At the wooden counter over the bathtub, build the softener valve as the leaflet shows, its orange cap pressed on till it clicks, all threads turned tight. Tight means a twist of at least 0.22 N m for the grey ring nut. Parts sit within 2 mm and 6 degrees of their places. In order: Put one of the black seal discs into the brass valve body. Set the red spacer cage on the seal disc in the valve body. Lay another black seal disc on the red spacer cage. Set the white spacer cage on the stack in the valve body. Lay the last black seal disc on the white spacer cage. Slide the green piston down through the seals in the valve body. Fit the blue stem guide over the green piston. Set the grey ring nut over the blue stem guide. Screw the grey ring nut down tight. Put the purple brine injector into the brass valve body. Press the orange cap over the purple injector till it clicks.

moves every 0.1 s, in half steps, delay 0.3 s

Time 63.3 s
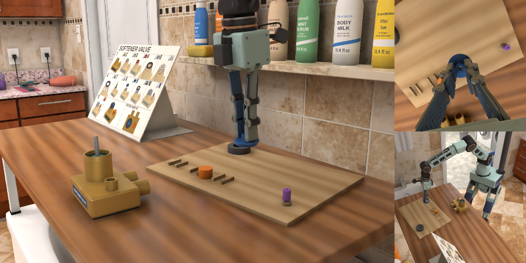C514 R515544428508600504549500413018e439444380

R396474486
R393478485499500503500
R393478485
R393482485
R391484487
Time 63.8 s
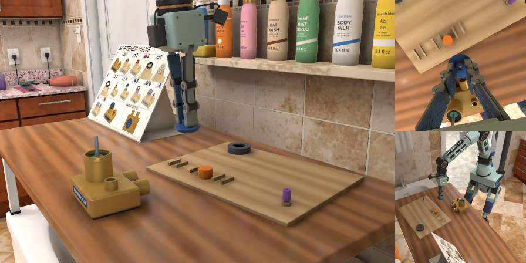C514 R483535424507600504549500413018e420429369

R391490487
R399496487
R420506490
R444514494
R472516497
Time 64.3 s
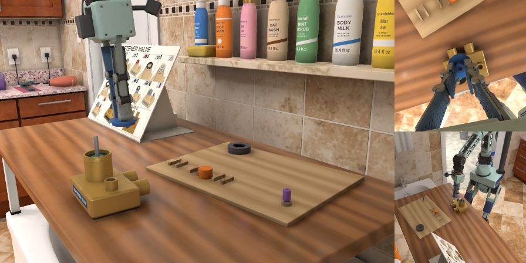C514 R457532421508600504549500413018e409421353

R490512499
hold
hold
hold
R500504500499500503500
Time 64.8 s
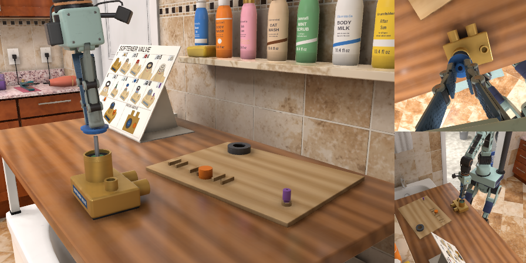C514 R450535420507600504549500413018e407420351

R500508500
R501512502
R500512500e493502512
R500516500
R500522500
R502526499
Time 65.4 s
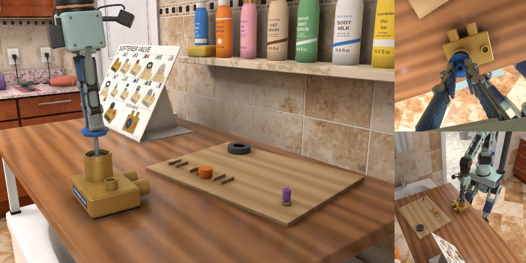C514 R450537420506600503549500413018e407420353

R500526500
R500522500
R500516500
R500512500
R500512500
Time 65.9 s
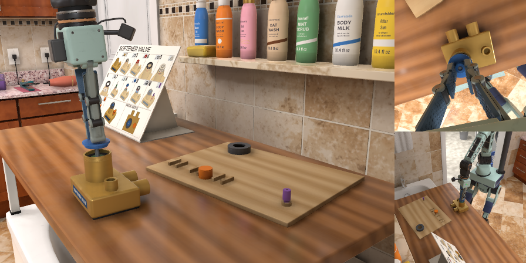C514 R450543420506600503549500413018e407422357

R500510500
R500506500
hold
R500502500
hold
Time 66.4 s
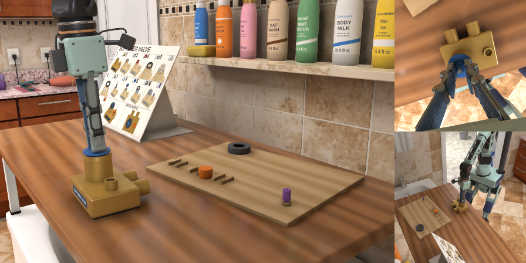C514 R450547420506600503549500413018e407423359

R500500500
R500500500500500500516
hold
hold
hold
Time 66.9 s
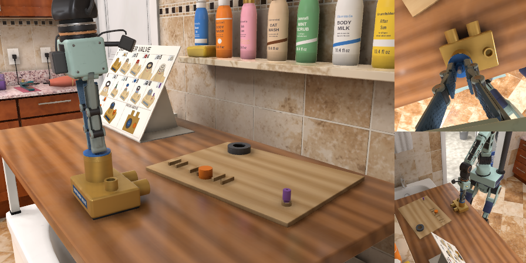C514 R450547420506600503549500413018e407423359

hold
hold
R500476500501496497500
R505456504502490496500
R531458525504486495500
R561472551505484492500
